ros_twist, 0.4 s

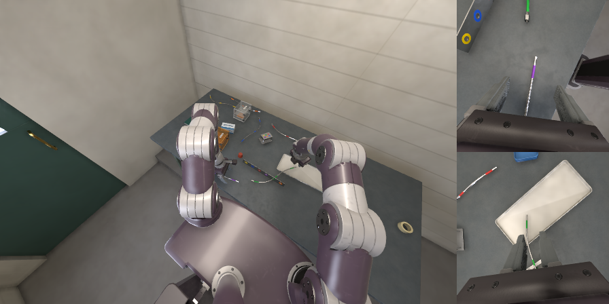R 578 -31 164, 34 -16 -93, -45 -89 0, 26. L 327 277 52, 10 -36 -93, -97 -26 0, 83. Base. Camera 1 43 906, 45 32 -83, 58 -81 0

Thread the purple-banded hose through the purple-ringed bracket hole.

right_twist: {linear: {x: 0.000, y: 0.000, z: 0.000}, angular: {x: 0.00, y: 0.00, z: 0.00}}
right_gripper: {position: 0.026}
left_twist: {linear: {x: 0.005, y: -0.011, z: -0.065}, angular: {x: 0.01, y: -0.01, z: -0.04}}
left_gripper: {position: 0.026}
cmd_vel: {linear: {x: 0.000, y: 0.000}, angular: {z: 0.000}}
